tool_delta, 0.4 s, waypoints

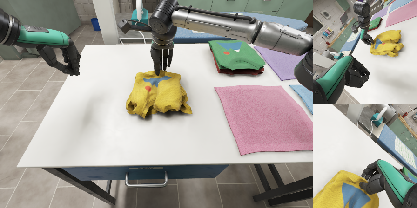R 4 342 456, 1 99 -17, -1 17 99, 14, tips 15 33 124, 21 61 125, 4 62 125, -12 61 122, -27 62 109. L -233 258 338, 5 100 6, -72 8 -69, 0, tips 14 -43 123, 22 -52 126, 4 -50 125, -13 -51 121, -28 -53 109. Base. Head 0 42. Camera 1282, 0 76 65, 100 0 0

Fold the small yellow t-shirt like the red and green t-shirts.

R497495471492500495516t500490500i500510500m500509500r500510500l500511500 L500500500t500498499i500502499m500500500r500500500l500500500 B500500500
